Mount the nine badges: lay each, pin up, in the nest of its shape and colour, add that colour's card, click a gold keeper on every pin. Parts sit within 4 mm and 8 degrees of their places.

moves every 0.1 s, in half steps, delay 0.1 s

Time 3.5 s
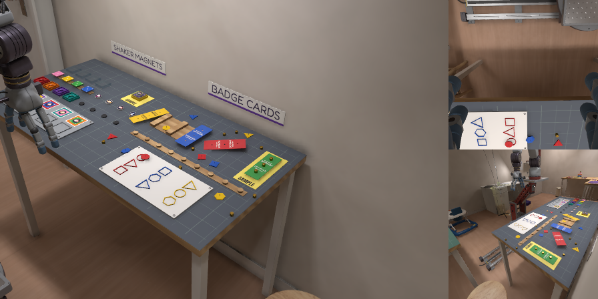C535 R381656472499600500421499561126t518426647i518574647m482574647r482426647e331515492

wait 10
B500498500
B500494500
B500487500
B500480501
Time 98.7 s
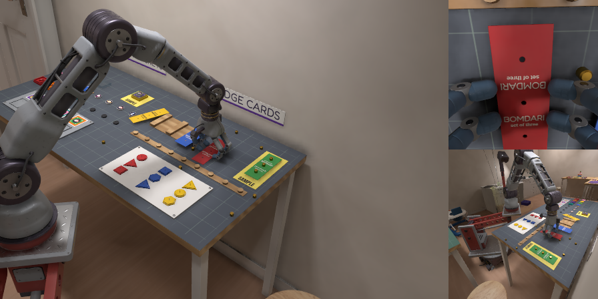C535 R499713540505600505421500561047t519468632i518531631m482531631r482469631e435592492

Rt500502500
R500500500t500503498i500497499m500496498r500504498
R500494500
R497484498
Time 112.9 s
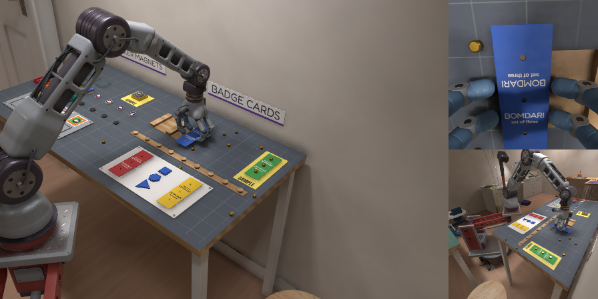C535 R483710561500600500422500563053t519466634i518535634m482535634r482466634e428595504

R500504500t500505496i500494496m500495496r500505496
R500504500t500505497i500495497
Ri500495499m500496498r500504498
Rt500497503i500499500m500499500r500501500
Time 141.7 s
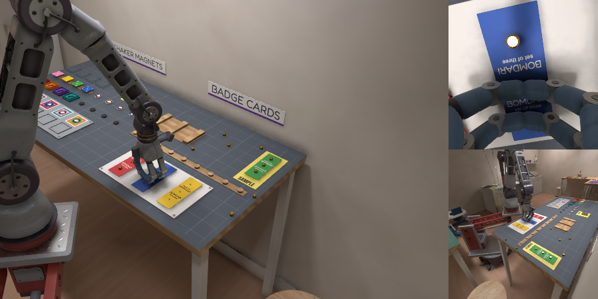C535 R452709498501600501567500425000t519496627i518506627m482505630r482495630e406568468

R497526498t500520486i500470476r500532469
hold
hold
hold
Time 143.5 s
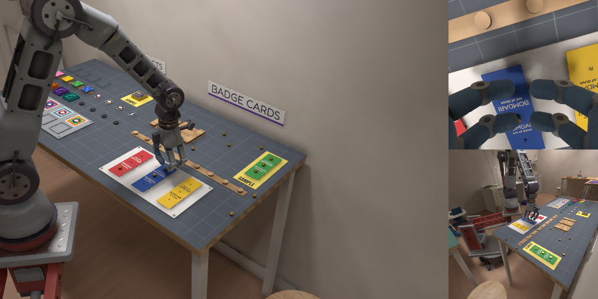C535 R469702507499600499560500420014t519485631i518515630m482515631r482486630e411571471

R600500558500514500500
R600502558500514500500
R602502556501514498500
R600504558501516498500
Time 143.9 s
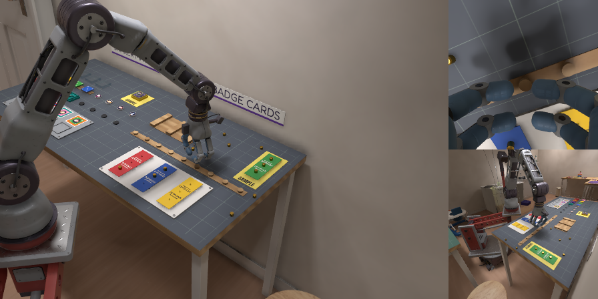C535 R490702520498600499551500414016t518484631i518516631m482516631r482485631e425580479

R599504557501516498500
R599508557500514500500
R599510557501514498500
R600514558499514497500
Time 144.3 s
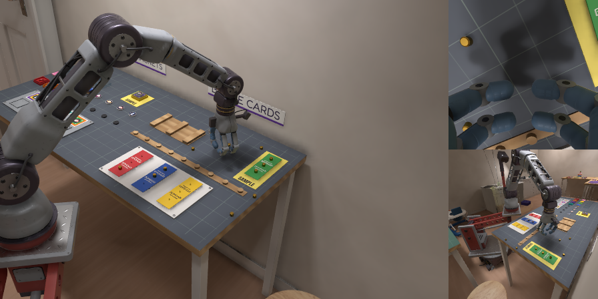C535 R511703532498600499542500409016t518484631i518516631m482516631r482485631e439593487

R599516557499514497500
R594522554501512498500
R585522549501512498500
R568522538501510498500
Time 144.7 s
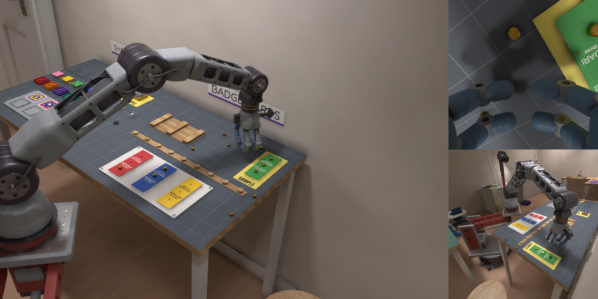C535 R531707543499600499533500405016t518484631i518516631m482516631r482485631e453615496

R547520527501506498500
R526510514
hold
hold
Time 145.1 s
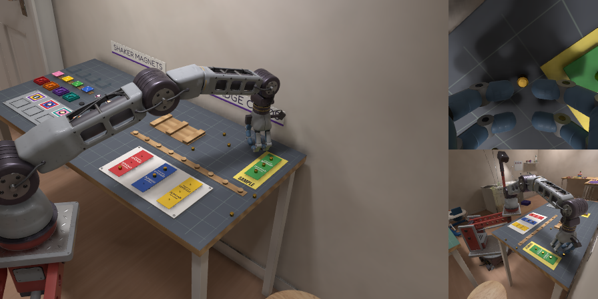C535 R540711548499600499529500404016t518484631i518516631m482516631r482485631e460634500

hold
R501506503501506498500
R501512503501512498500
R499516502
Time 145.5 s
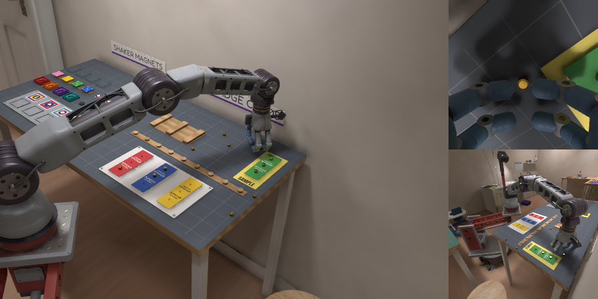C535 R540711549500600500526500403016t518484631i518516631m482516631r482485631e460634500

R500516500t500503500i500498500m500498500r500502500
R500512500t500506500i500495500m500495500r500505500
R500506500
Rt500504500i500495500m500495500r500505500
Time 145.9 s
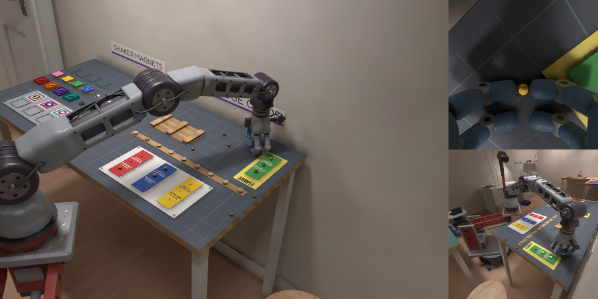C535 R540714549500600500524500403010t518488631i518514631m482513631r482487631e460634500

Rt500498500i500500499m500495500r500505500
Ri500500499m500495500r500505500
Rm500495500r500505500
Rt500502499i500497499m500498499r500502499
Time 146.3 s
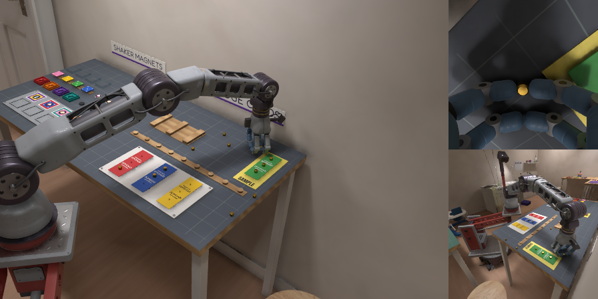C535 R540714549500600500524500403011t518487631i518513631m482508631r482493631e460634500

Rt500506497i500491496m500494495r500506495
R500498500t500510495i500487493m500489492r500511492
R500492500i500486493m500488492r500512492
R498482499t500509495i500487493
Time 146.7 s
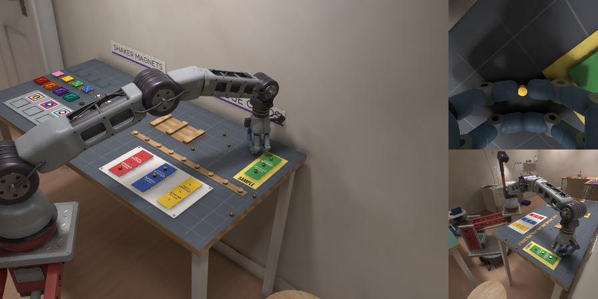C535 R540714549500600500524500403007t518489630i518512630m482506629r482494629e460634500

R490472489500498500500
R477466476500494500500
R458468455500488500500
R440474437500482500500
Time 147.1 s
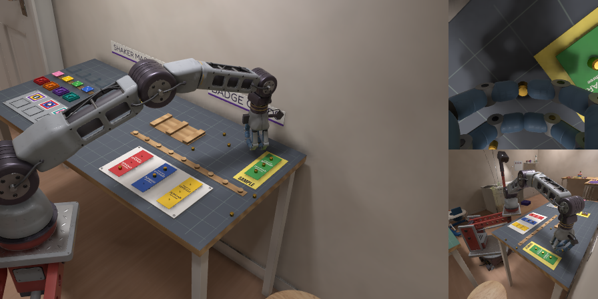C535 R536708545500600500527500404006t518489630i518511630m482506629r482494629e458627498

R429480425500480500500
R425486424499480502500
R425492424499478502500
R426496423499478502500
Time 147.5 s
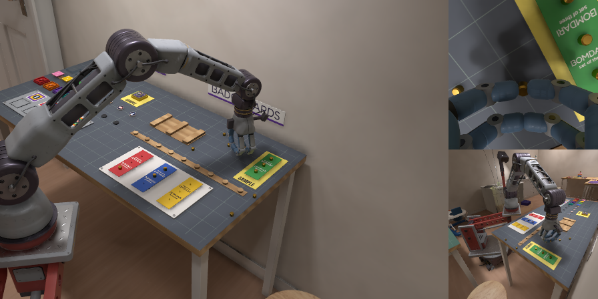C535 R522704530500600500540500408006t518489630i518512630m482506629r482494629e448603489

R425498420499480502500
R424500422499480502500
R426500423499478502500
R427500424499478502500
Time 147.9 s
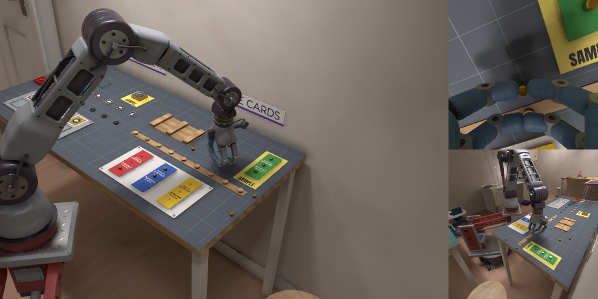C535 R506704513500600500554500416006t518489630i518512630m482506629r482494629e437588480

R426500423499478502500
R426500423499480502500
R426502423499480502500
R427504424500478500500
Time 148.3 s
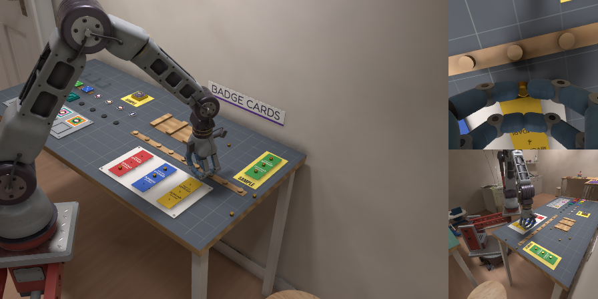C535 R490704497500600500566500425006t518489630i518512630m482506629r482494629e427578471

R431506429500480500500i500486491
R440508437497482501500
R453510451497486501500
R467510465499490502500
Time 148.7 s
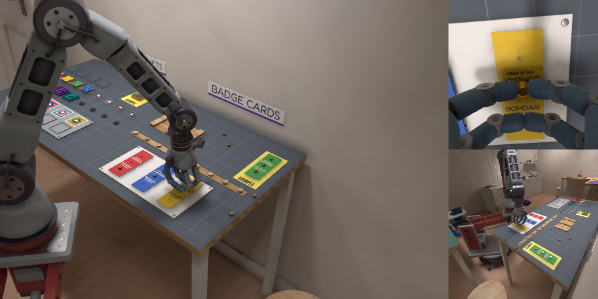C535 R477705483500600500576500435006t518489630i518511630m482506629r482494629e418572463

R481506481
hold
R500500500
hold
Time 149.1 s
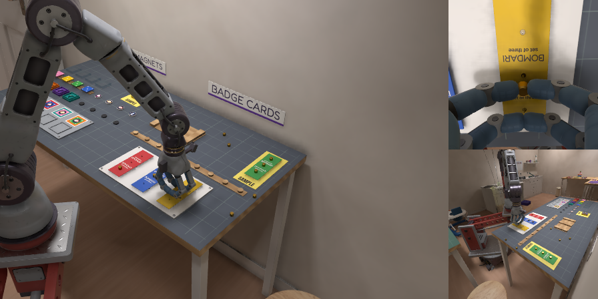C535 R473706479499600500578500438006t518489630i518511630m482506629r482494629e416570461

hold
hold
R502508504495500504500
R505514508490500508500
R505516508
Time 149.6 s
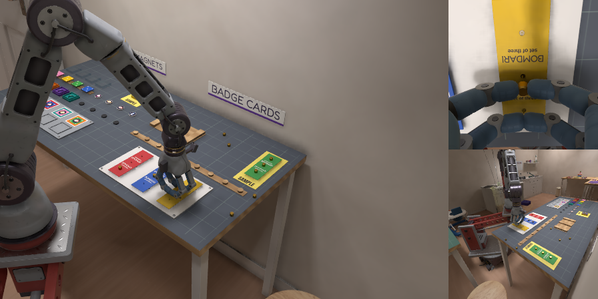C535 R474707479498600498578500438006t518489630i518511630m482506629r482494629e417571462

R503514502t500506497i500489494m500491495r500509495
R500512500t500502499i500496498m500497498r500503498
R500508500t500499500i500500501m500501500r500499500
Ri500501500
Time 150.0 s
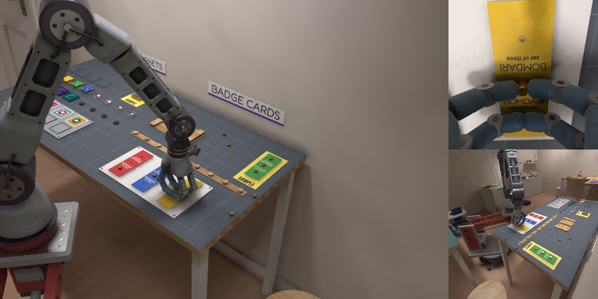C535 R474710480496600495578500438007t518489630i518511630m482506629r482494629e421573464

Rt500499500m500501500r500499500
Ri500501500m500501500r500499500
Rt500497500i500503500m500503500r500497500
Rt500497500
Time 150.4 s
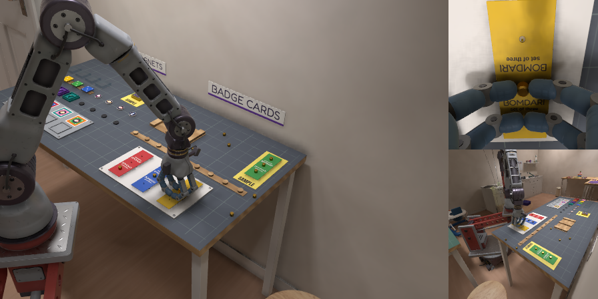C535 R474710480496600495578500438010t518487630i518513631m482508630r482493630e421573464

hold
R500500500503500499500t501500500i500500499m500504501r500496501
R498494499508500495500i500499500r500496501
R498488499509500494500t500504500i500497500m500498501r500502501
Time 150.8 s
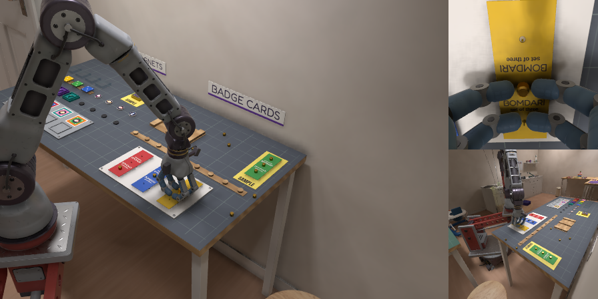C535 R474710480496600496578501438015t518484630i518515631m482511630r482490630e421573464

R499484497506500494500t500506500i500495500m500496500r500505500
R501488498i500495500m500495500r500505500
R500496500t500504500i500495500m500495500r500505500
Rt500504500i500495500m500495500r500504500
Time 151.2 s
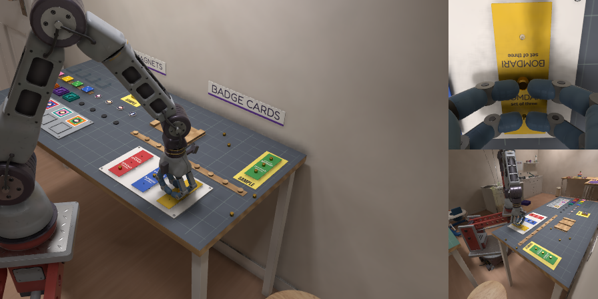C535 R474708480499600500578501438005t518490631i518511631m482509630r482492631e417571461

R500504500t500504500i500495500
R500508500t500504500i500495500
R500514500t500504497i500493496m500492495r500509495
R500522500t500512491i500481486m500479485r500521485
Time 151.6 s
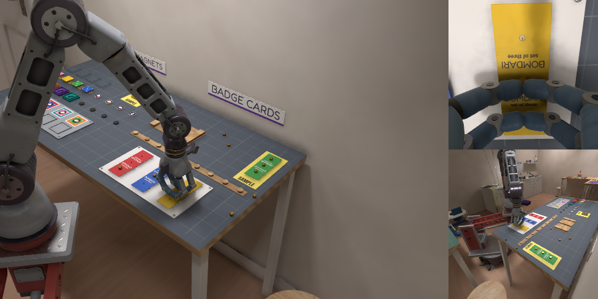C535 R474708480499600500578501438000t518494631i518507631m482506631r482493632e418571462

R498528499t500518485i500472475m500470472r500530472
R498528499t500521484i500469473m500467468r500533468
R497526501t500519486i500470476
Rt500519487r500532469
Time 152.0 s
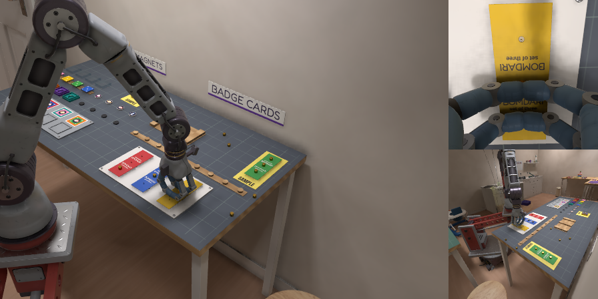C535 R475710480500600501578500438000t518495626i518506627m482505630r482495630e419572462

hold
hold
R497516501
R498504499i500470477m500469470
R498484499t500513492i500478485m500477480r500524479
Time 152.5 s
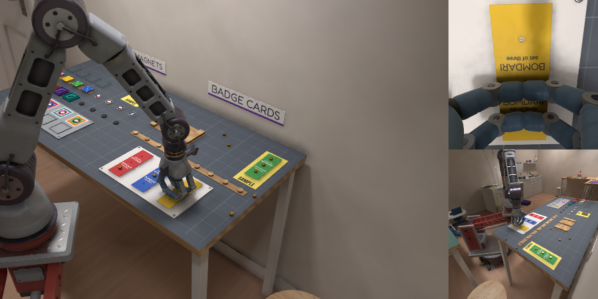C535 R475709480501600502578501438000t518496627i518506627m482505630r482495630e418572462

R505466496496498502500t500499499i500495497m500495494r500506494
R538460481497494501500t500490502i500509501m500509500r500491500
R570470464499490502500t500489502i500511502m500511501r500489501
R588486454499486502500t500492502
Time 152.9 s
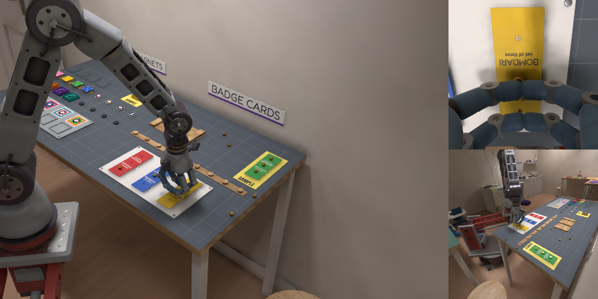C535 R477704479500600500579500439000t518492629i518506628m482507629r482494629e416571460

R595494451500484500500
R595504451498484499500
R592512451498486499500r500499500
R584524456498486499500
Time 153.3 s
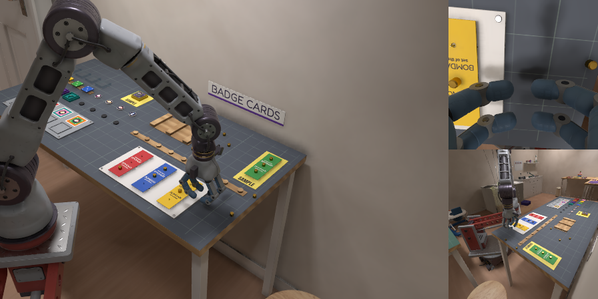C535 R497702469499600500586501448015t518484631i518515630m482516631r482485631e428576457

R574530461501488498500
R555532473501492498500
R538528481499494497500
R520518491
